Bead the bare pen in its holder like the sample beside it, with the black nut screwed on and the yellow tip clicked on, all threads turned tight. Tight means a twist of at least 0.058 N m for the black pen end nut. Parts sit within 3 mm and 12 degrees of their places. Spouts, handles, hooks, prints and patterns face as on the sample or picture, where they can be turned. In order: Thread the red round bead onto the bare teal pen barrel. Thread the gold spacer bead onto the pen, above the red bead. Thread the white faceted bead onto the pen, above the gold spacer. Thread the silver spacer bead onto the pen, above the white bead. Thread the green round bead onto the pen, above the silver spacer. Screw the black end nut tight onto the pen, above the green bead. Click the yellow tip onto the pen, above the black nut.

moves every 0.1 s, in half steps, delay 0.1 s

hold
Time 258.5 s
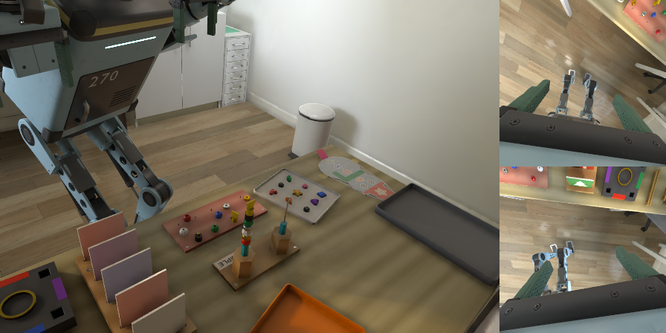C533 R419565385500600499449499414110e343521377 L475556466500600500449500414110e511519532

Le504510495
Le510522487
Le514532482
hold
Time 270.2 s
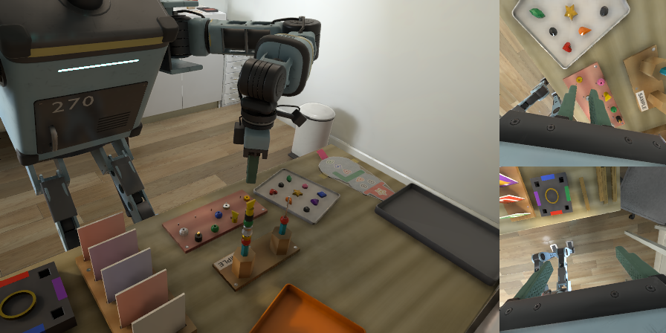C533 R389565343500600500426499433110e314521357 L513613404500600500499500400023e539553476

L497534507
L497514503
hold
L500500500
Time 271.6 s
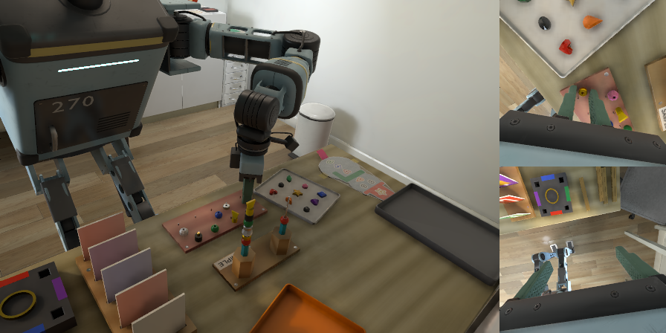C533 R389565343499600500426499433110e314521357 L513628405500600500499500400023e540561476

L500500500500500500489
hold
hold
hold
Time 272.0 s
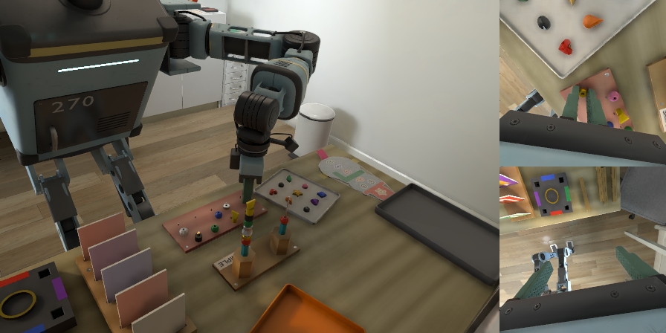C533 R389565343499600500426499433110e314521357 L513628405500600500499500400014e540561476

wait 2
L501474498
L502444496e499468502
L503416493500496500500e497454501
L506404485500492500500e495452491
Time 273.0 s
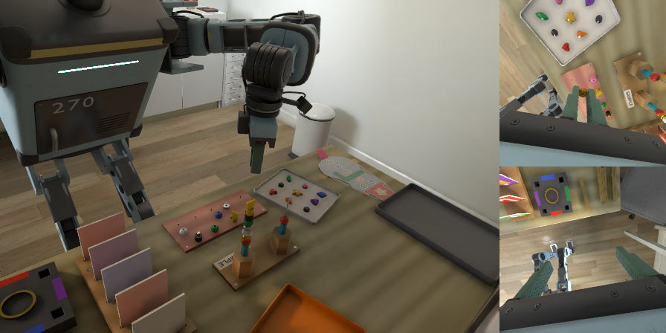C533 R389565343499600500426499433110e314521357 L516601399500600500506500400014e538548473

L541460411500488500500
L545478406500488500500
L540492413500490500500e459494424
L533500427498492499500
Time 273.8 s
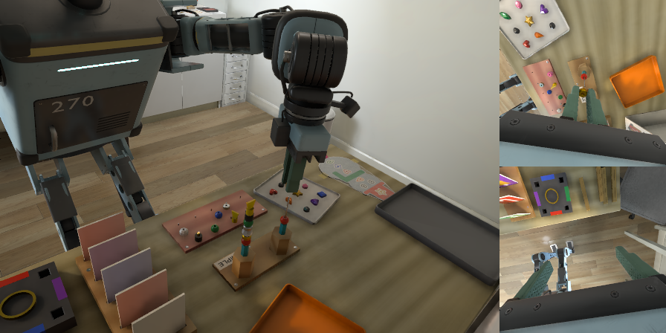C533 R389565342499600500426499433110e314521357 L529591369499600500519500402014e525545446

hold
hold
L498512499
L498520499
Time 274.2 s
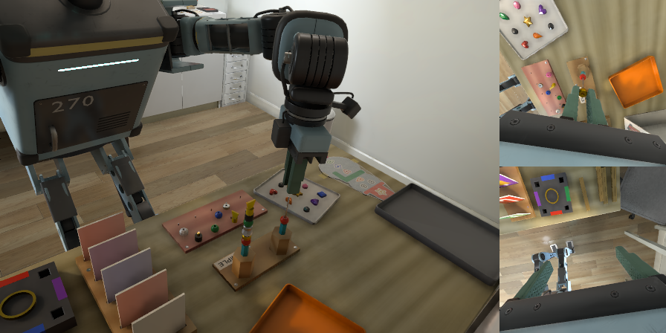C533 R389565343499600500426499433110e314521357 L529591369500600499519500402014e525545446

L498524499
L501524498
L501530498
L502534501
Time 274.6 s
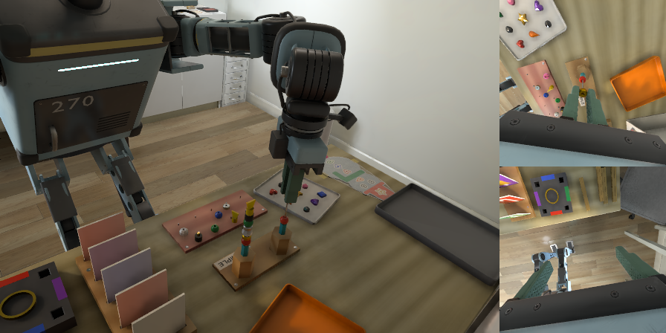C533 R389565343499600500426499433110e314521357 L529597369500600500519500402014e525547446

L502540501
L500540500
L499534502
L500524500
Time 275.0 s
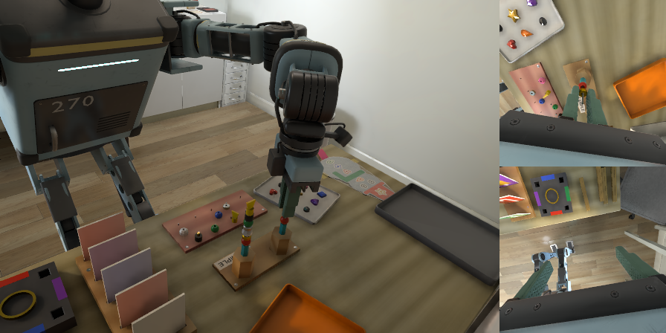C533 R389565343499600500426499433110e314521357 L529605369500600500519500402014e526551446

L500514500
hold
hold
L500500500500500500510
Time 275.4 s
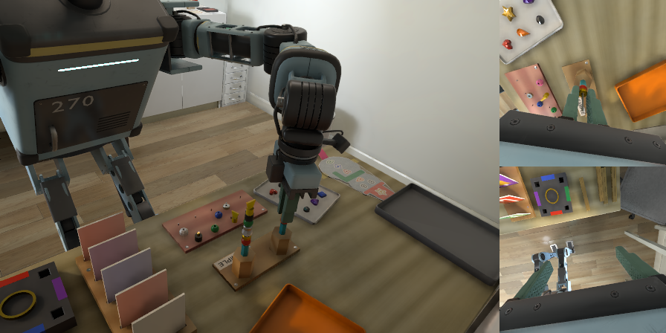C533 R389565343499600500426499433110e314521357 L529607369500600500519500402014e527553446

hold
hold
hold
L500496500
L500472500
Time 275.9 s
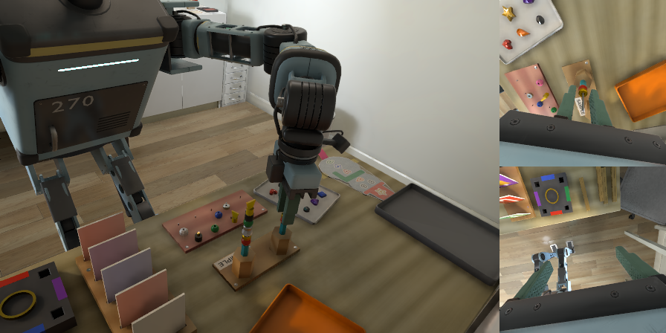C533 R389565343499600500426499433110e314521357 L529608369500600500519500402024e527553446

L497446501500498500500
L484430502500496500500
L466432503500494500500
L437462505500492500500
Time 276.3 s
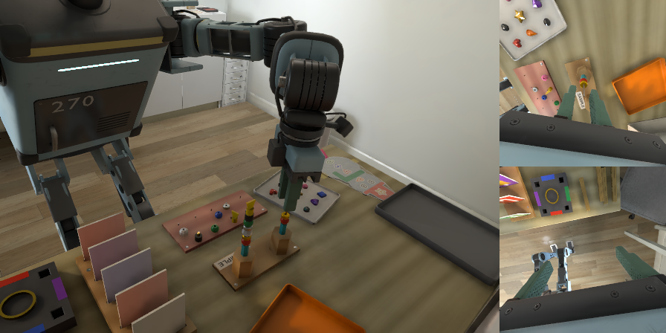C533 R389565343499600500426499433110e314521357 L528598369500600499521500402024e526548446

L411496510502488501500
L402516510502486501500e496492498
L402522510500486500500
L404530511500486500500
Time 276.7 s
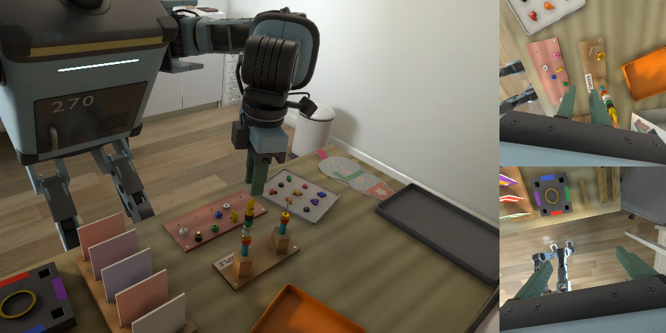C533 R389565343499600500426499433110e314521357 L511594371500600500529500404024e525545446

L406540510500488500500
L416554508500488500500
L428564506502486501500
L447574506501486503500
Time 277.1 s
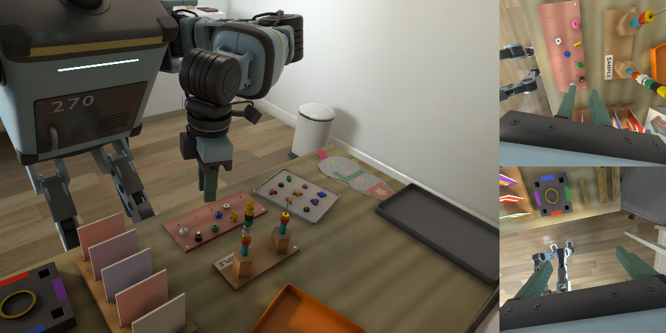C533 R389565343499600500426499433110e314521357 L491603373501600499538499407024e523547443

L466576503499490502500
L481560503500494500500
L490536502
L496514500
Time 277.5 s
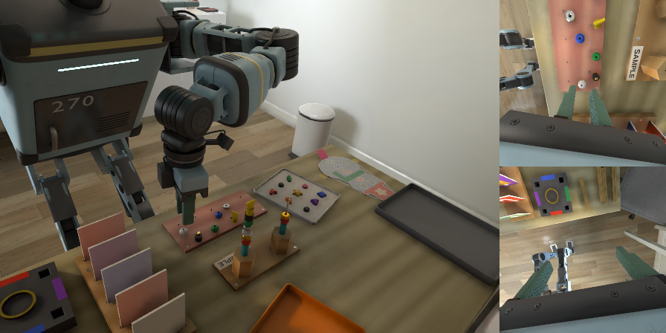C533 R389565343499600500426499433110e314521357 L482618374500600500545500411024e522554439

hold
hold
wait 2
L500514500
L500526500
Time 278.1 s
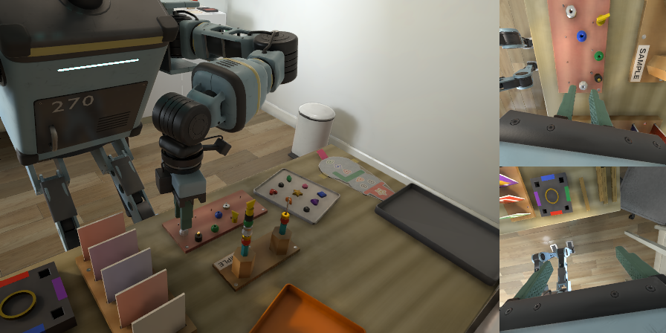C533 R389565343499600500426499433110e314521357 L482620374500600500545500411024e521555439

L500530500
L503526499
L500522500
L500516500
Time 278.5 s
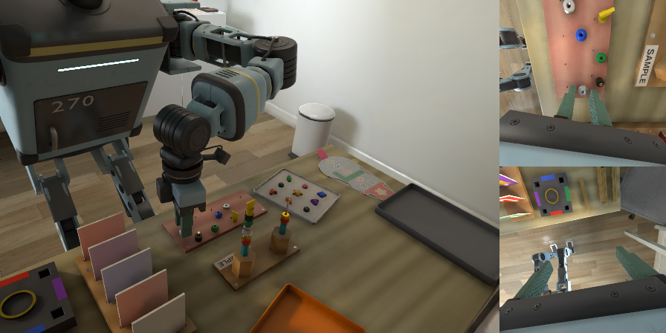C533 R389565343499600500426499433110e314521357 L482626374500600500545500411024e521558439

L500508500
hold
hold
L500500500500498500488
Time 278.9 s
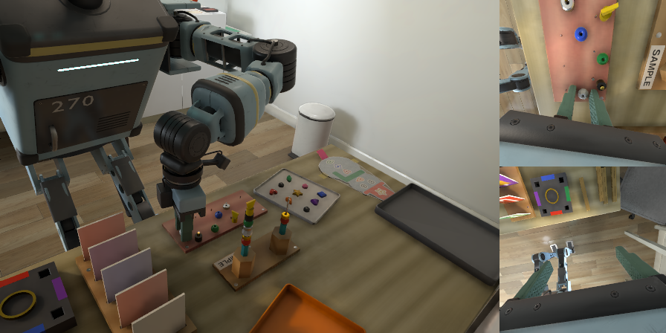C533 R389565343499600500426499433110e314521357 L482628374500600500545500411024e521560439

hold
hold
hold
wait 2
L500474500e501482503
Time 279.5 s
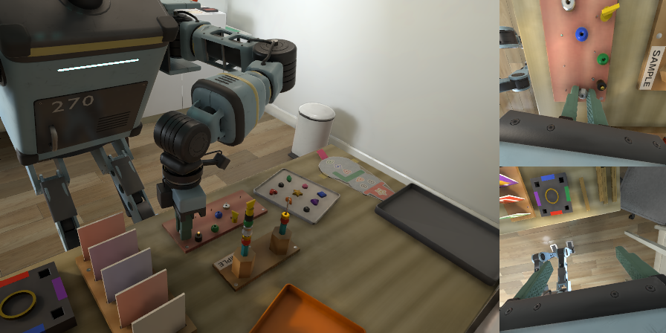C533 R389565343499600500426499433110e314521357 L482628374500600500546500411016e521560439

L503448499e502468505
L510424498500490500500e504458511
L518410499500480500500e503450512
L529404497500472500500
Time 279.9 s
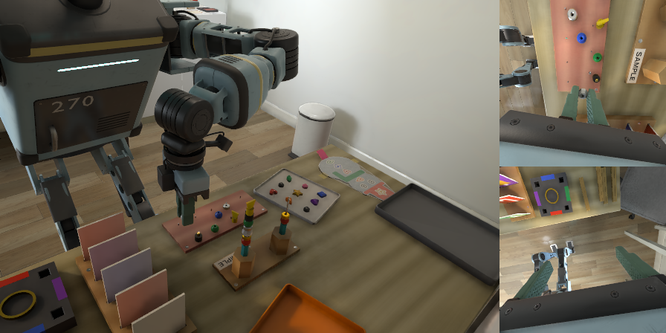C533 R389565343499600500426499433110e314521357 L483615374500600500550500413016e522554440

L541408496500468500500
L559422495502468501500
L575434493500468500500
L589452490500468500500
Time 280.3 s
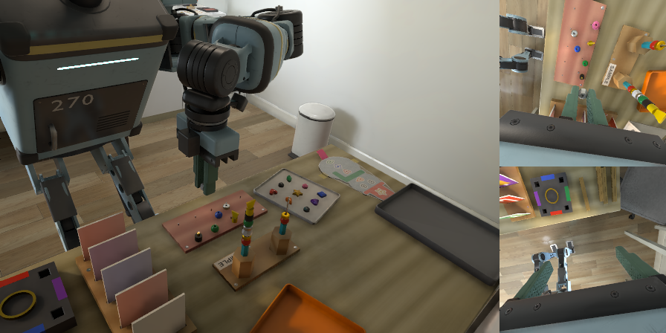C533 R389565343499600500426499433110e314520357 L494597373500600500569500427016e523544443

L598468490500466500500
L601486489500466500500
L599496488501468498500
L589502490501474498500
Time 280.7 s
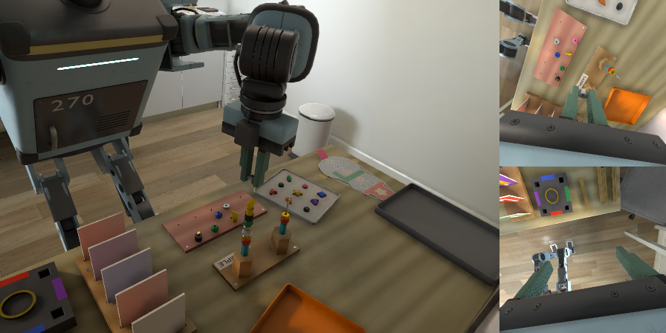C533 R389565343499600500426499433110e314520357 L515591371499600500585501447016e525542447

L573502492498478499500
L548502495
L527502498501496498500
hold
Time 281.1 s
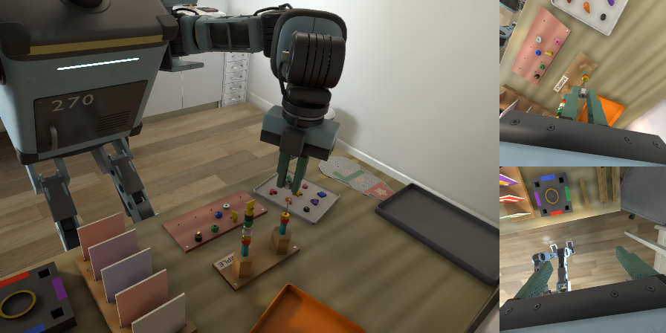C533 R389565343499600500426499433110e314520357 L529591369499600500591500458016e525544446

L503500499
hold
L500500500
L498502499
L498510499
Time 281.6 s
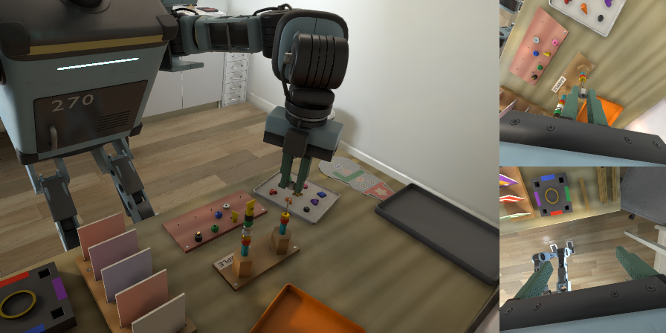C533 R389565343499600500426499433110e314520357 L529591369500600500591500459016e524544445

L498518499
L500522500
L500522500
L500524500
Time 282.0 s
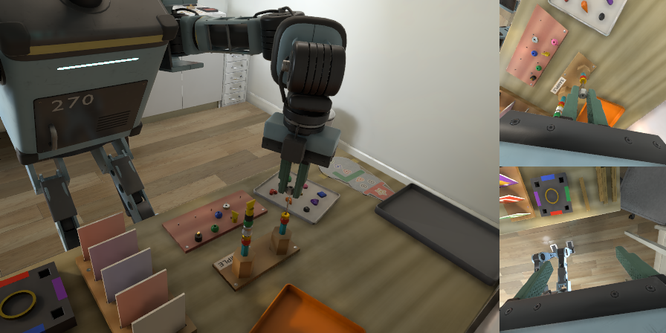C533 R389565343499600500426499433110e314520357 L529594369500600500591500459016e525545446

L500528500
L500534500
L502536501
L502530501
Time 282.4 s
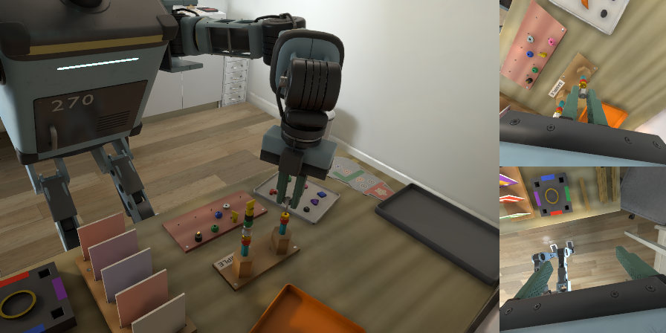C533 R389565343499600500426499433110e314520357 L529601369500600500591500459016e525548446

L500522500
L498512499
hold
hold
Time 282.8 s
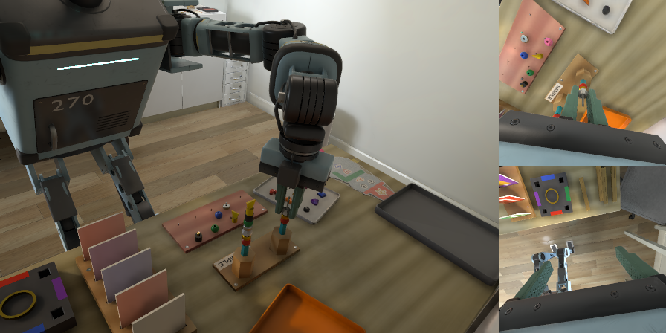C533 R389565343499600500426499433110e314520357 L529605369500600500591500459016e526551446

hold
L500500500500500500510
L500500500500500500507
hold
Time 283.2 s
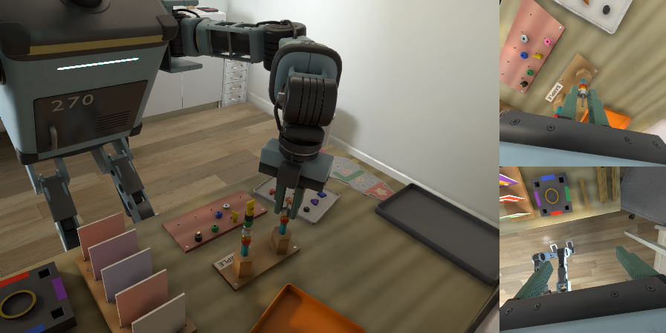C533 R389565343499600500426499433110e314520357 L529606369500600500591500459025e526551446

hold
L500484500
Re502500501 L500458500e496472500
L492440509500498500500
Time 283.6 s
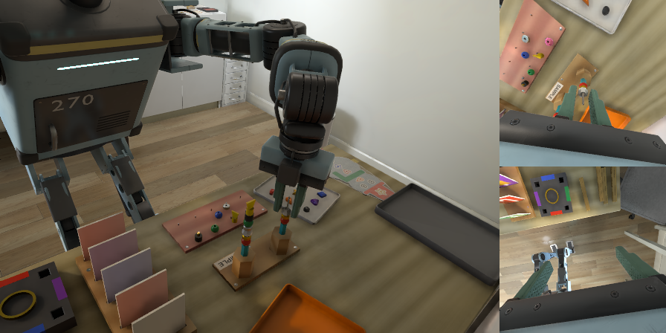C533 R389565342499600500426499433110e314520357 L529603369500600500591500459023e526550446

L473440528500492500500
L454462546500486500500
L439496561500484500500
L431524568500484500500
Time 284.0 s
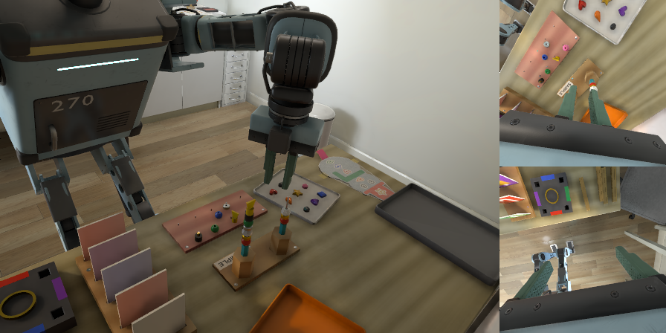C533 R389565343500600500426499433110e314521357 L522593376501600500594499465023e528543451

L431538568501482503500
L436550564501482503500e519506541
L443564556502482501500e515512530
L455574544502482501500
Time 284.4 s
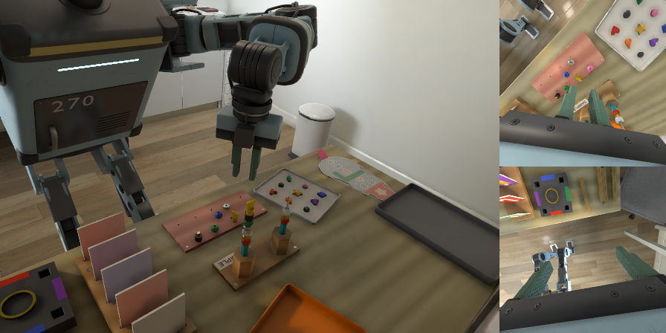C533 R389565343499600500426499433110e314521357 L508602390500600500597500478023e533544462

L470582529500484500500
L482572516499488502500
L492550509
L496524505500498500500
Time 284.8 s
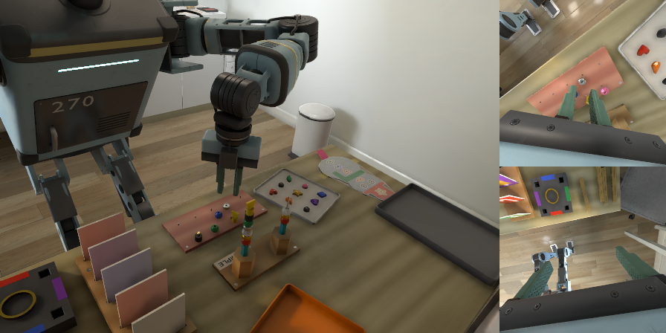C533 R389565342500600500426499433110e314521357 L502618396500600500599500488023e536550464

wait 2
L500500500
hold
L500508500
L500520500
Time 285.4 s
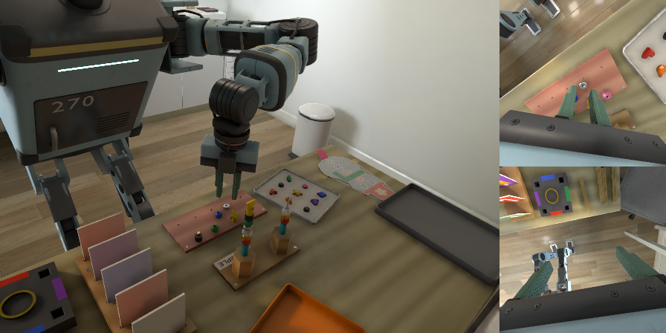C533 R389565343499600500426499433110e314521357 L502620396500600500599500488023e536552464

L500530500
L500530500
L501524498
L501518498
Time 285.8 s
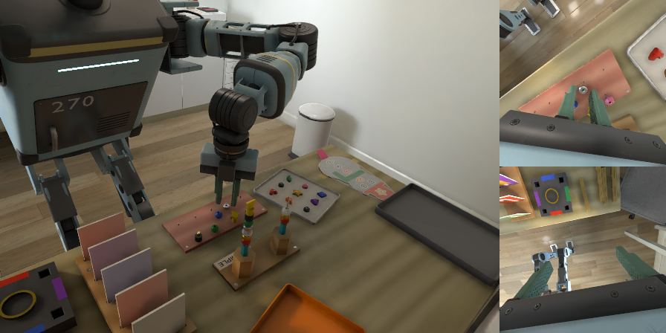C533 R389565343499600500426499433110e314521357 L501625396500600500599500488023e536555464

L500512500
hold
hold
L502500501500500500489
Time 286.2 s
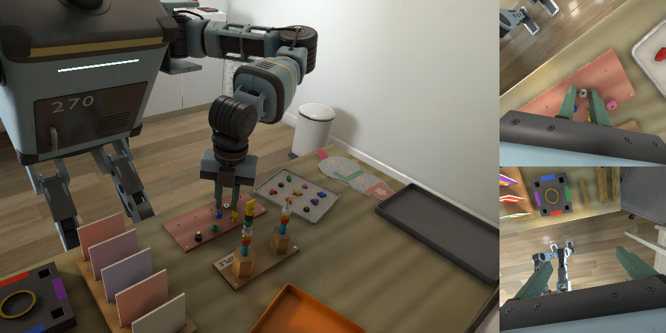C533 R389565343499600500426499433110e314521357 L502628396500600500599500488023e536556463

hold
L500500500
hold
hold
hold
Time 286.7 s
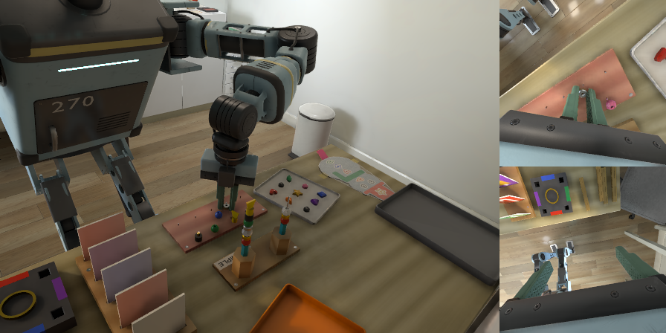C533 R389565343499600500426499433110e314521357 L502628396500600500599500488014e536556463

L500474500
L503444499
L507418494500498500500e498454506
L511404490500496500500e494450504
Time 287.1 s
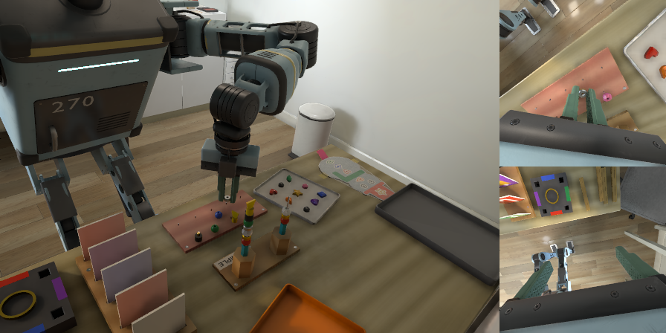C533 R389565343499600500426499433110e314521357 L502620396500600500599500488014e536553464

L521400476500494500500e490450498
L531408468502494501500
L546418454500494500500
L558434442500494500500
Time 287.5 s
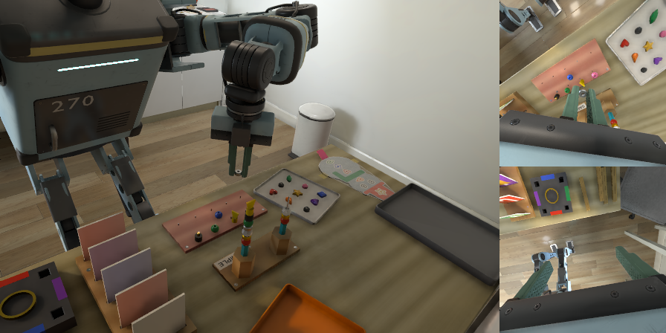C533 R389565343499600500426499433110e314521357 L508599390500600500600500493014e534543463

L569458432500494500500
L573478427500494500500
L568494433
L556502446501496498500
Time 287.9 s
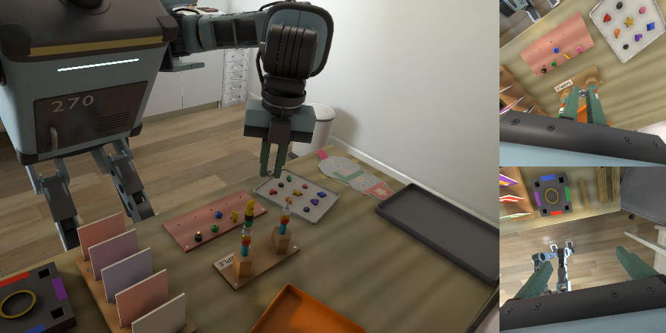C533 R389565342499600499426499433110e314521357 L522591376499600500600501497014e529541454

L537502464
L519502480
L508504492498500499500
hold
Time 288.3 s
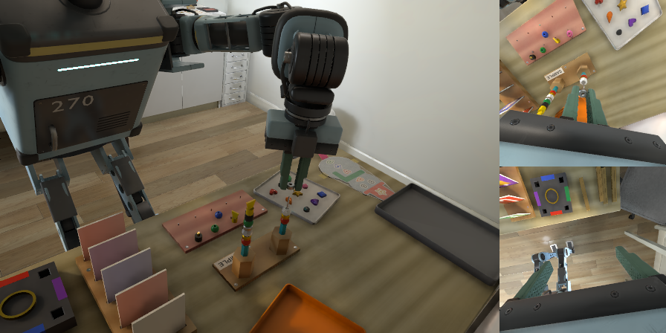C533 R389565342499600500426499433110e314521357 L529591369500600501600500499014e524543446

hold
hold
L500508500
L500518500
L502524501
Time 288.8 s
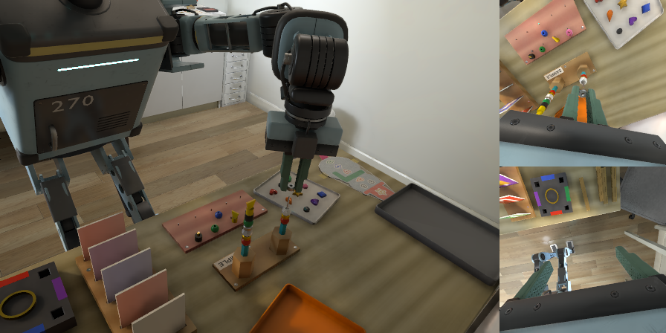C533 R389565343499600500426499433110e314521357 L529592369500600500600500499014e524543446

L500524500
L500528500
L500532500
L500530500
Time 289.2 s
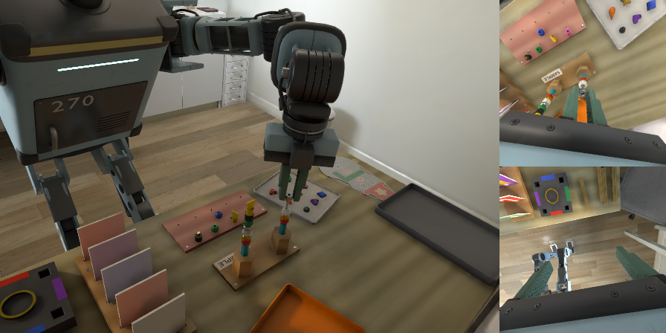C533 R389565343499600500426499433110e314521357 L529597369500600500600500499014e525546446

L500522500
L500512500
hold
hold
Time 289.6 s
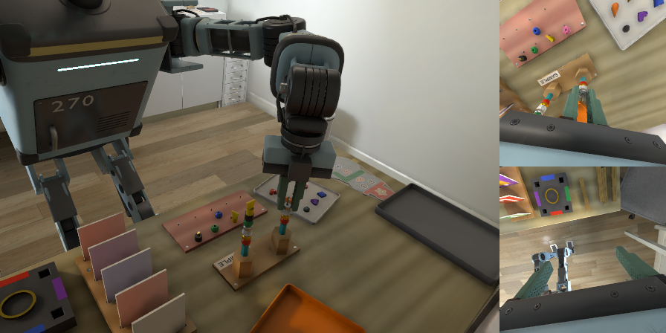C533 R389565343499600500426499433110e314521357 L529602369500600500600500499014e526548446

hold
L500500500500500500510
hold
hold
hold
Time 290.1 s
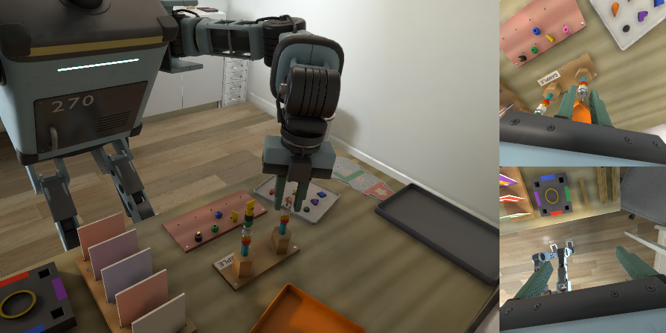C533 R389565343499600500426499433110e314521357 L529602369500600500600500499024e526548446

L500484500
L500454500e492468499
L476446505e495464507
L436468516
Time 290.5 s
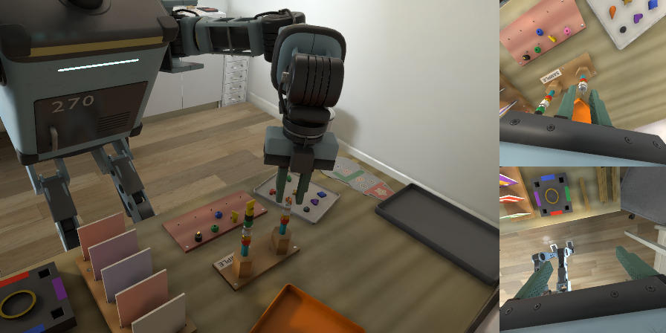C533 R389565342499600500426499433110e314521357 L529596369500600500600500499024e525546446

L411500525
L403526528
L408548526
L419566522
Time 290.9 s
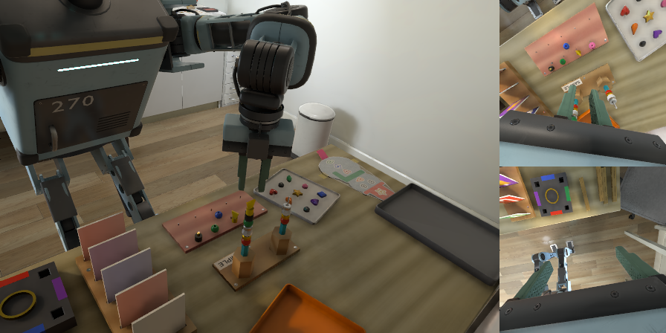C533 R389565343499600500426499433110e314521357 L510597374500600500600500499024e527543449

L436580516
L458588510
L477578508e499528491
L488550503e499518493
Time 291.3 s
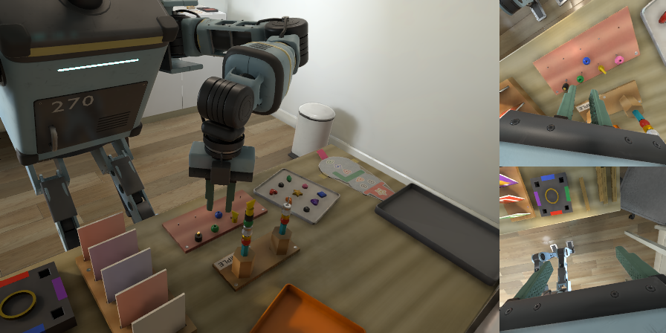C533 R389565343499600500426499433110e314521357 L498615378500600500600500499024e527549448

L496524500
hold
hold
hold
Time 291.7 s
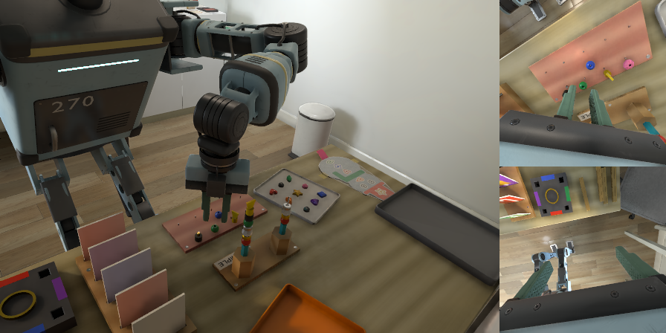C533 R389565343500600500426499433110e314521357 L497620378500600500600500499024e527552447

L500500500
L500508500
L500520500
L500528500
L500530500
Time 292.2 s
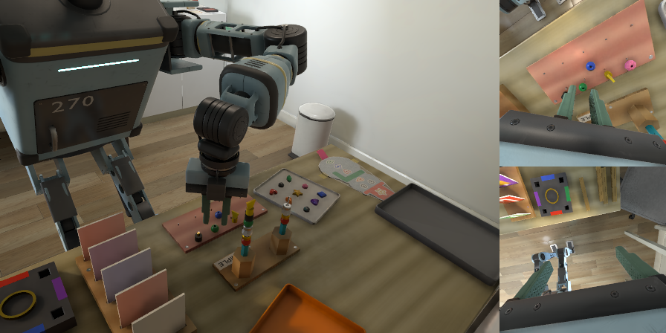C533 R389565343499600500426499433110e314521357 L497622378500600500600500499024e527553447

L500526500
L500518500
L500510500
hold
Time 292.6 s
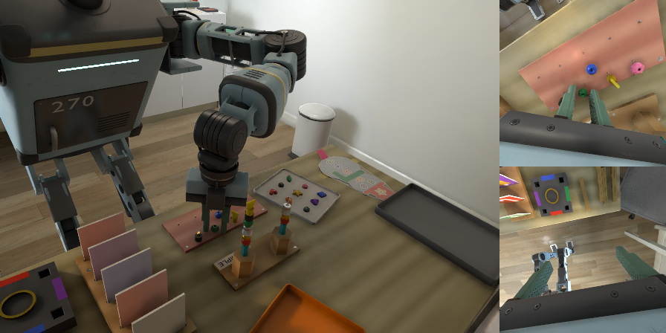C533 R389565343499600500426499433110e314521357 L497627378500600500600500499024e527556447

L500502500
L500500500500500500488
hold
L500500500
